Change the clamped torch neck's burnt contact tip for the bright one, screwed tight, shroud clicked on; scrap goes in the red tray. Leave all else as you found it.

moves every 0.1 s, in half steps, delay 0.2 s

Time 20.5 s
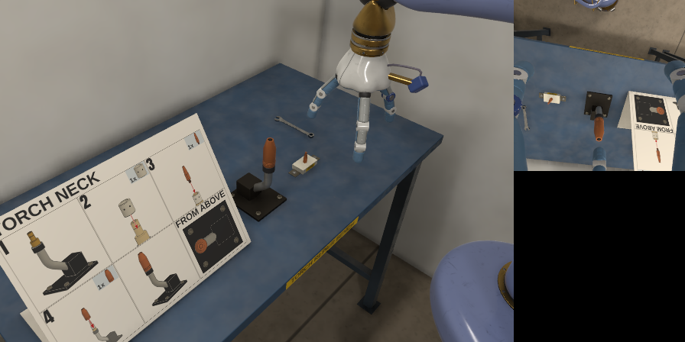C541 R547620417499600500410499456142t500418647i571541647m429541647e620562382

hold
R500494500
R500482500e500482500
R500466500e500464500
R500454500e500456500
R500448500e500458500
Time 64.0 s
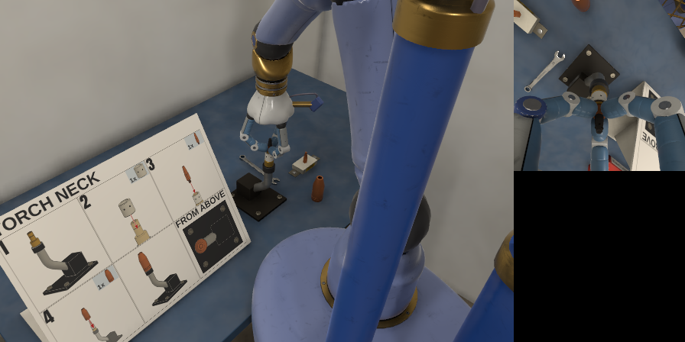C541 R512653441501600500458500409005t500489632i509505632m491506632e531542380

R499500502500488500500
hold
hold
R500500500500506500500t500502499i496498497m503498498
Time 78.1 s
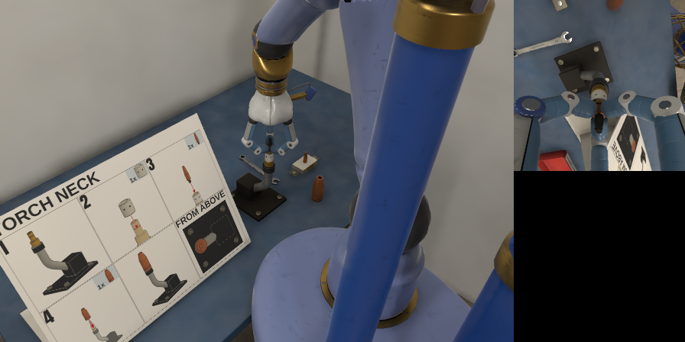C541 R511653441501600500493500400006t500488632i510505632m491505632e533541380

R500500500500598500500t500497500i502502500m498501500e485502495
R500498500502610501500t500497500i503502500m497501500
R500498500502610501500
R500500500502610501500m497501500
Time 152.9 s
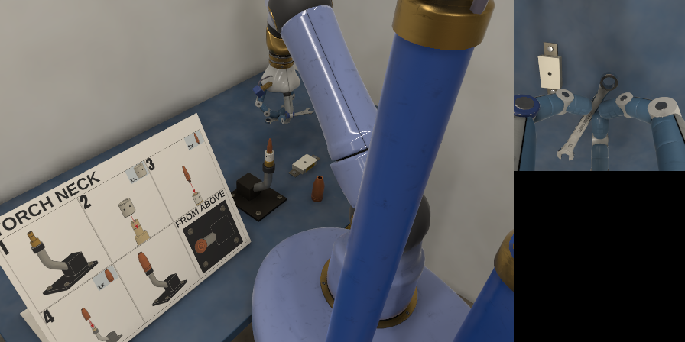C541 R520667494500600498457502590006t500483633i507504632m494505633e519570422

R519516525502438501500
R519518525502438501500
R519518525500438500500
R521516526499438502500
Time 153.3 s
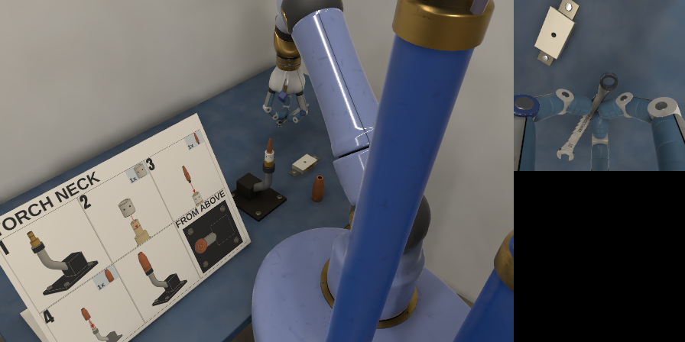C541 R524671500500600499421501561006t500483633i507504632m494505633e524573427

R521518526501438503500
R522518524502438501500
R520518523502438501500
R519518525502438501500
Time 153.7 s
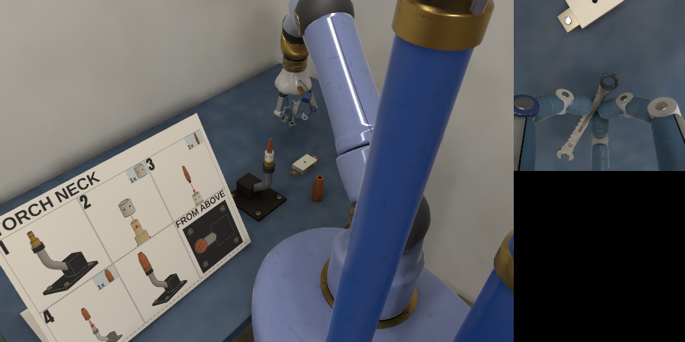C541 R529675505500600499402500519006t500483633i507504632m494505633e530577432

R521518526501438503500
R521516526499438502500
R522518524500436500500
R520520523502440501500e516528516
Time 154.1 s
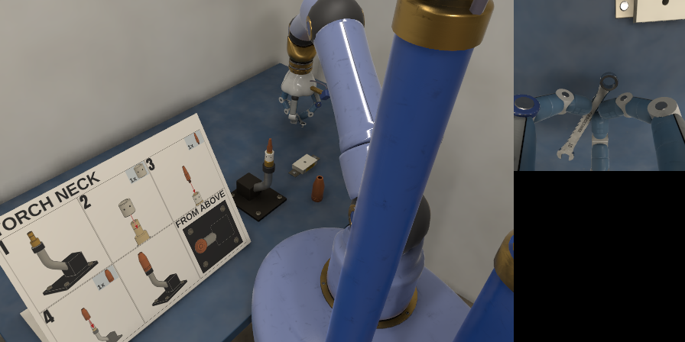C541 R533679511500600499404500473006t500483633i507504632m494505633e536582437

R516526522502448501500
R513534517502458501500
R508546509502474501500
R503550503
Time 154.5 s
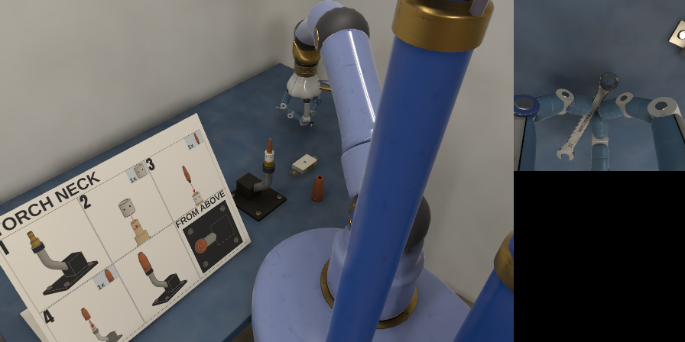C541 R537684515500600499423500436006t500483633i507504632m494505633e540589441

R500540500
R500524500
hold
hold
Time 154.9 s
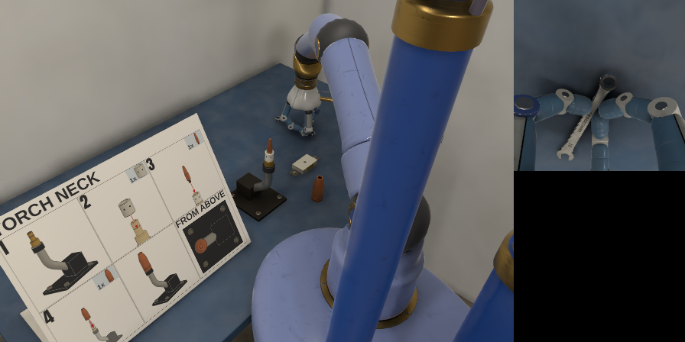C541 R538694516500600500428500430006t500483633i507504632m494505632e541596444

hold
R501500498500498500500t500503498i497498497m502498497
Rt500497500i505503499m494502499
R500500500t500491500i514508500m486507500
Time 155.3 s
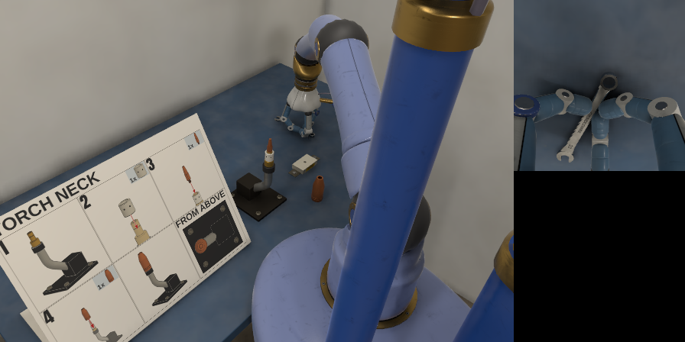C541 R538694516500600500429500430006t500483632i507504632m493505632e542596444

Rt500489501i517509501m483509501
Ri513507501m487508501
hold
R501488498m497502500
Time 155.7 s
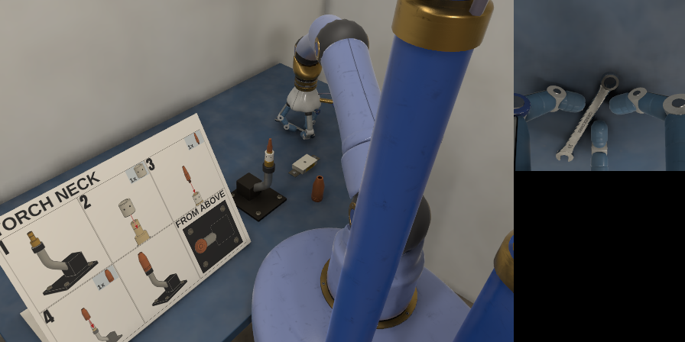C541 R538694516500600500429500430032t500474633i520511632m480511632e542596444

R502468494m499500500
R503454472
R504456436
R503460406
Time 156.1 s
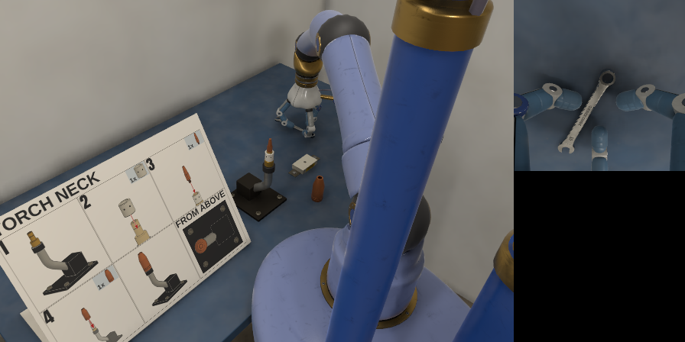C541 R538690515500600500429500430040t500472633i524514633m476514632e542593443

R505460386498498499500
R507458376
R508458372498498499500
R506460372498496499500e500418416
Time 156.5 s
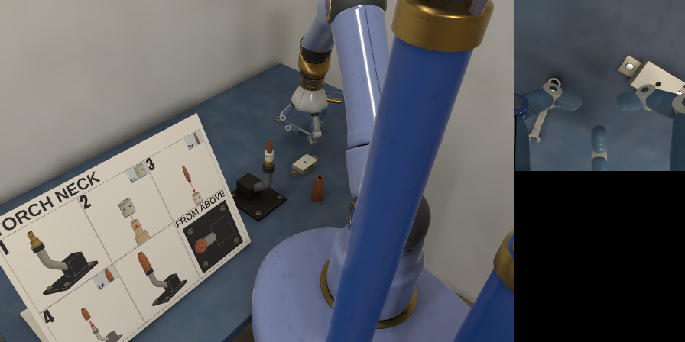C541 R539681494500600501429501429040t500472633i524514633m476514632e542573432

R506460372e501426412
R507462376e506436411
R507466382496498501500
R504484404
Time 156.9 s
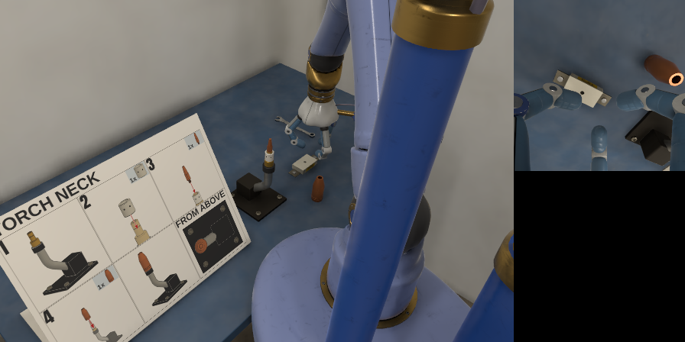C541 R540673467500600502430501428040t500472633i524514633m476514632e543554413

R503508438
R502518469
hold
R499502496
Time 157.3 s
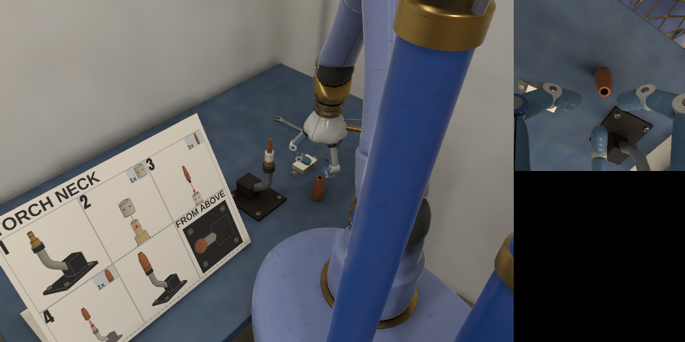C541 R541672450500600501431500428040t500472633i524514633m476514632e545546399

hold
hold
R503518499
R505538497
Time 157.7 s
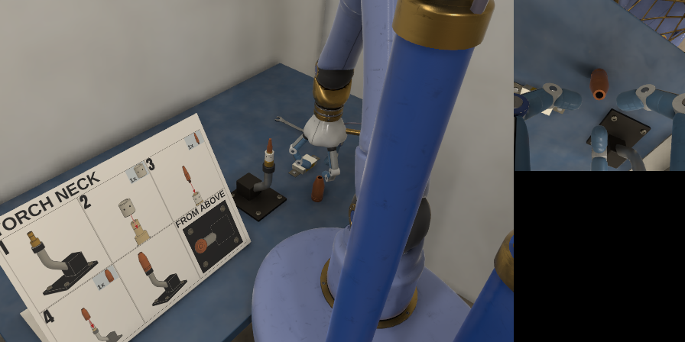C541 R541672449500600500431500428040t500472633i524514633m476514632e545546399

R503548499
R500550500
R500550500
R500550500
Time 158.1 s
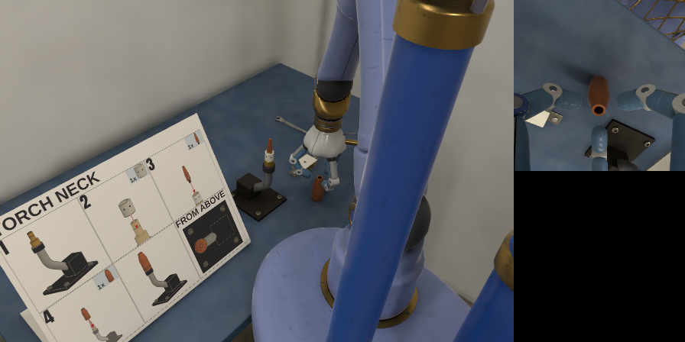C541 R542680449500600499431500428040t500472633i524514633m476514632e544549405

R501544498
R501534498
R500518500
R500506500
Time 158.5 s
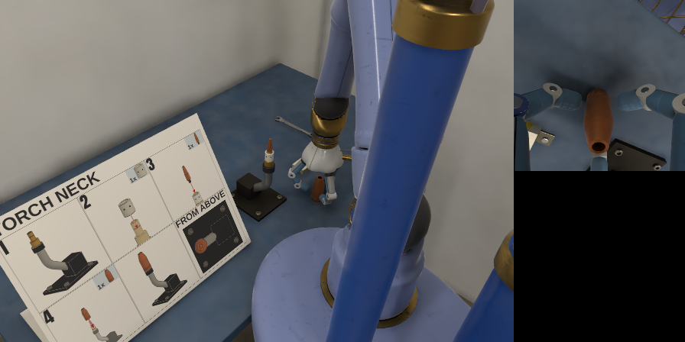C541 R542690448500600499431500428040t500472633i524514633m476514632e544554414

hold
hold
Rt500504499i498499500m502499500
Rt500509499i493496500m507496500
Rt500512500i490494500m510494500
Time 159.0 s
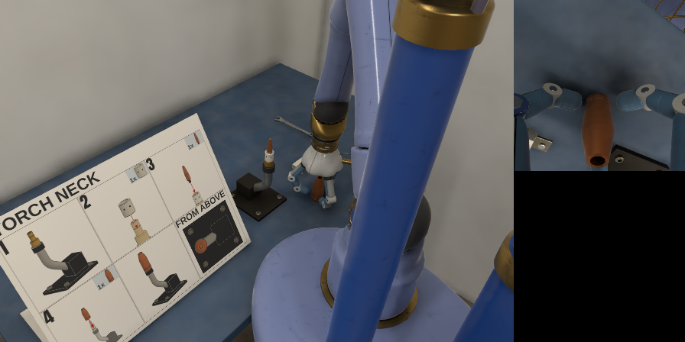C541 R542692448500600500431500428040t500472633i524514633m476514632e544556416

Rt500510500i489494500m510494500
Rt500498500i498499499m501499499
Rt500503494i491495491m510494491
Rt500511489i482490482m519489482
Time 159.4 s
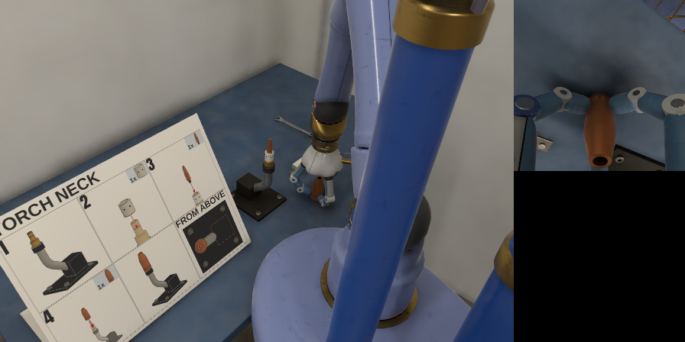C541 R542692448500600500431500428023t500481633i517510634m482510634e544556415

Rt500512491i483491486m517491486
Rt500510494i486493490m515492490
Rm514492490
R500496500
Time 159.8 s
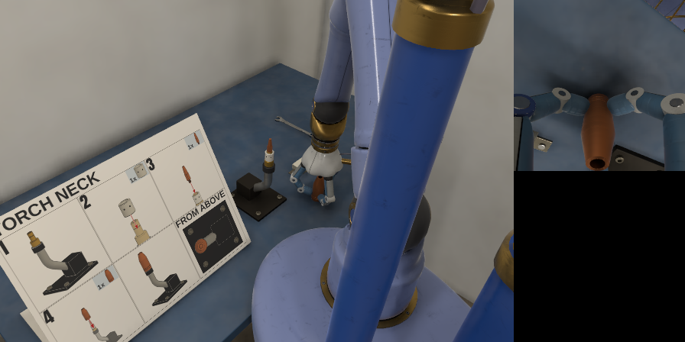C541 R542692448500600500431500428021t500480631i516508631m484509631e544556416

R500476500
R497450501500498500500
R489422501500494500500
R479402501500490500500i484493489m515491489
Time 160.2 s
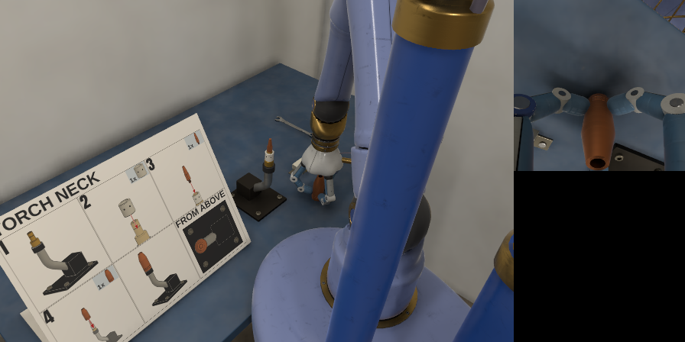C541 R542690448500600500431500428021t500480631i516508631m484509631e544555414

R461394502500482500500t500512492i482491486m517489486
R448394500498474499500t500514491i480490484m519488484
R438400497498474499500t500515490i479490483m520487483
R434404491498476499500
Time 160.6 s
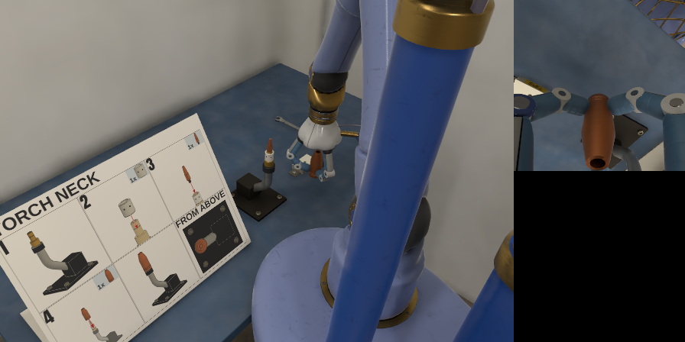C541 R537671449500600501437500422021t500480631i517508631m484509631e544545398

R430406482500480500500
R430412475500486500500
R438426471497492501500
R447444475497494501500
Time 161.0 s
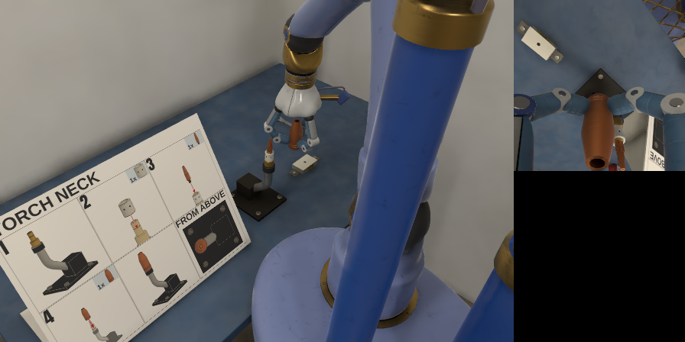C541 R524650446501600501451501413021t500480631i517508631m484509631e545541384

R464478482
R480506489
R490512497
hold
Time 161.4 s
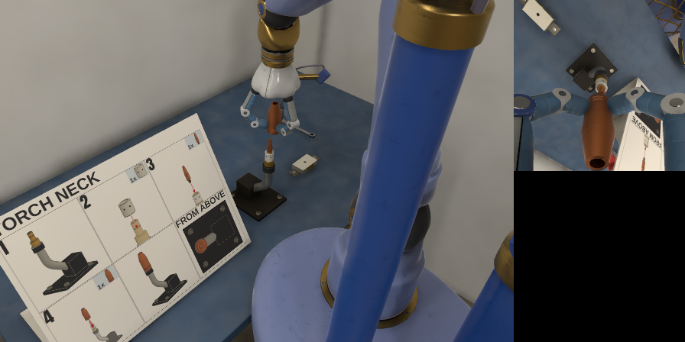C541 R513639441500600501456501410021t500481631i517508631m484509631e545539377

hold
hold
R500514500m519486483
R501528498
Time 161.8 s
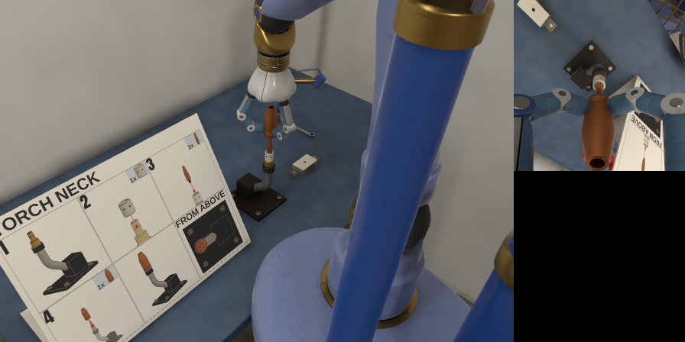C541 R512641441500600500456500410021t500481631i517508631m484509631e544539378

R500538500
R500540500
R500538500
R500532500
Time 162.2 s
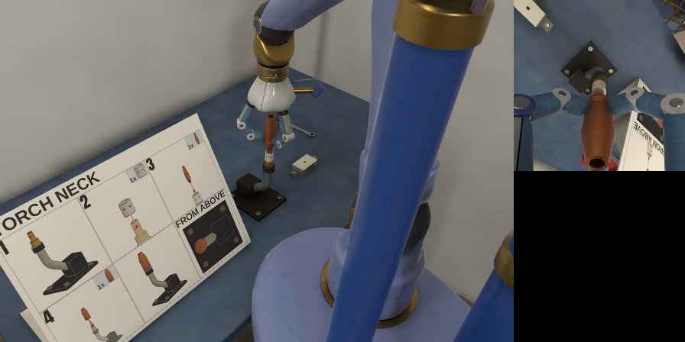C541 R512648441500600500456500410021t500480631i517508631m484509631e543540382

R501528498
R501526498
R500526500
R500524500
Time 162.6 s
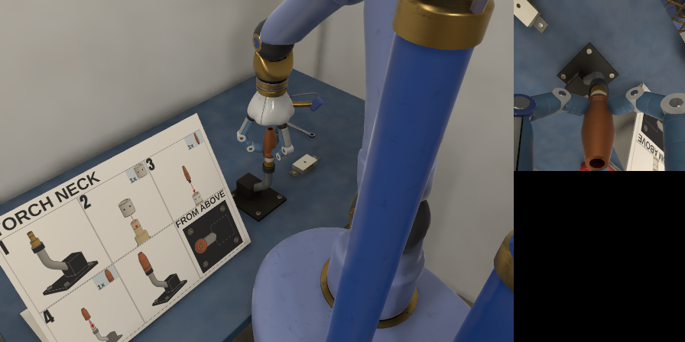C541 R512654441500600500456500410021t500480631i517508631m484509631e542541385

R500520500m518485483
R501518498
R500516500
R500514500
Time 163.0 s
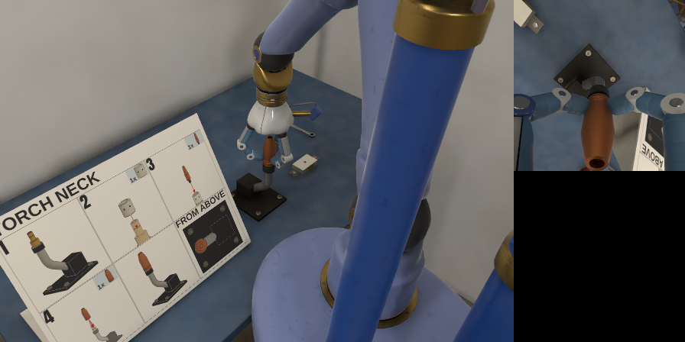C541 R512660441500600500456500410021t500480631i517508631m484509631e540542389

R500520500
R500524500i479489483m521488483
R500524500
R500520500
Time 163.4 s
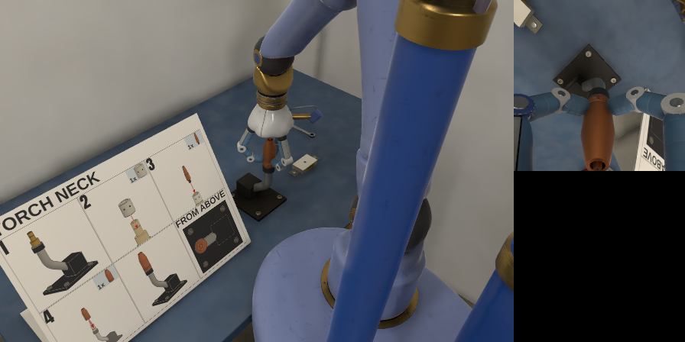C541 R512660441500600501455501410022t500480630i517508630m484509630e540542389

R500512500
R500504500
R500498500
R500494500
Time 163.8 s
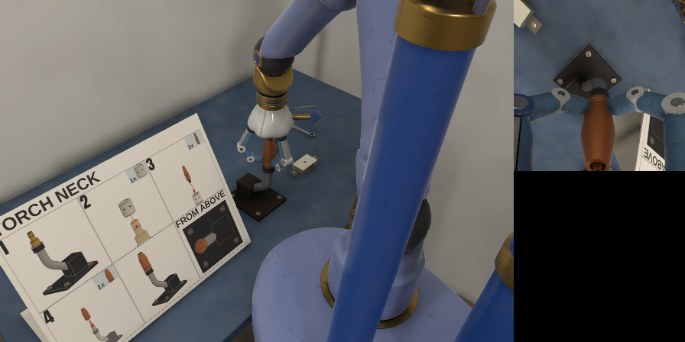C541 R512660441500600501455501411022t500480630i517508630m484509630e540542389

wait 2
R500498500t500511493i483492487m516491487
R500502500t500504497i493497496m506496496
Rt500499500i500500501m500500501
Rt500499500i501501500m499501500
Rt500498500i502501500m498501500
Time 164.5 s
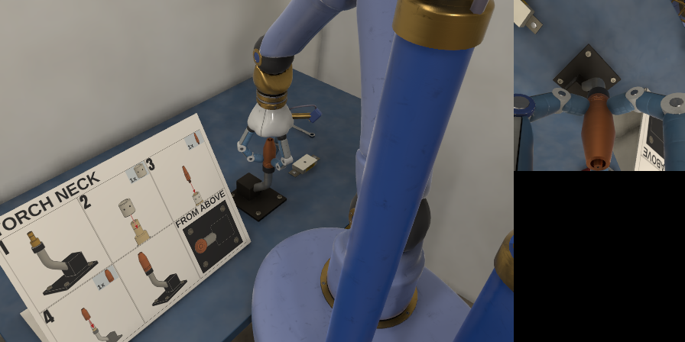C541 R512660441500600500455500410021t500480630i517507631m484509631e540542389

R500496500t500498500i502501500m498501500
R500472500t500494501i505503500m495503500
R500444500t500490502i510507502m490506502
R500424500t500488507i513509509m486508509
R502414501t500488510i512509511m487507511
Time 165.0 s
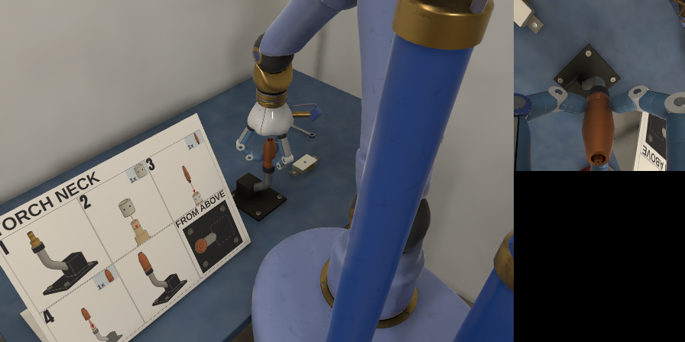C541 R512656441500600500456500410032t500475631i521510631m480512631e542541385

R516414501
R539420502m496502503
R574436505t500499502
R597452506t500497502
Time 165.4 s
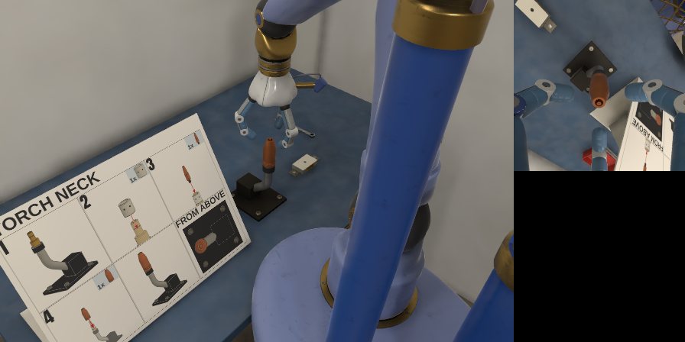C541 R513641441500600501456501410062t500462641i534519642m466519642e545539377

R589470504t500500499
R566480503t500499499
R535490503
hold
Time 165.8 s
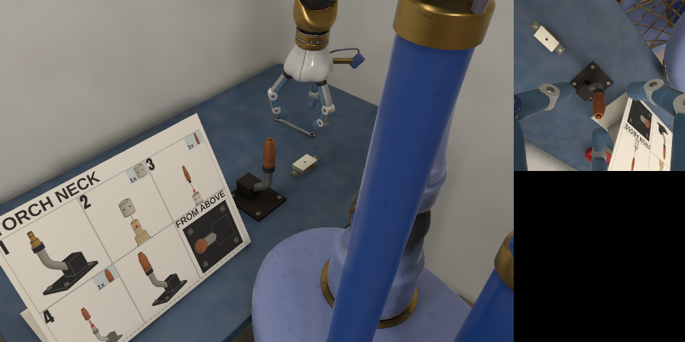C541 R530630441499600501456500410064t500460643i535520643m465520642e550538368

hold
hold
hold
hold
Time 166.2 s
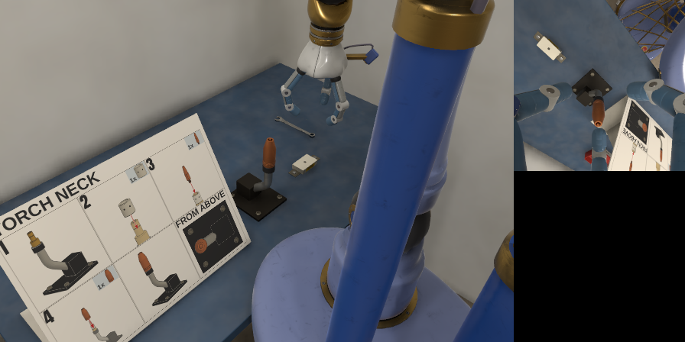C541 R534628442500600500456500410064t500460642i535520643m465520642e550538368

hold
hold
hold
hold
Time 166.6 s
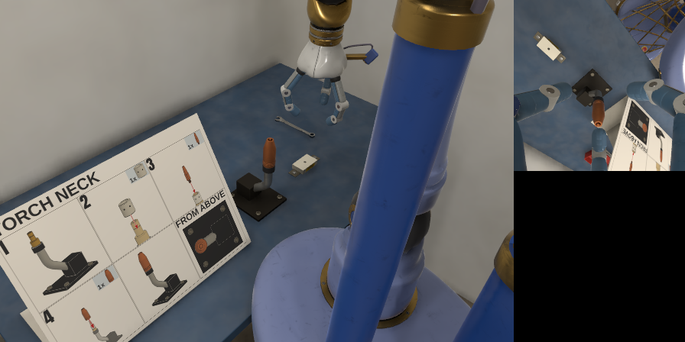C541 R534628442500600500456500410064t500460642i535520643m465520642e550538368

hold
hold
hold
hold
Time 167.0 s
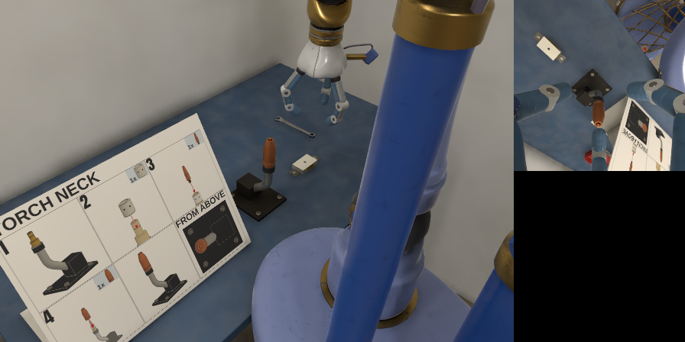C541 R534628442500600500456500410064t500460642i535520643m465520642e550538368

done
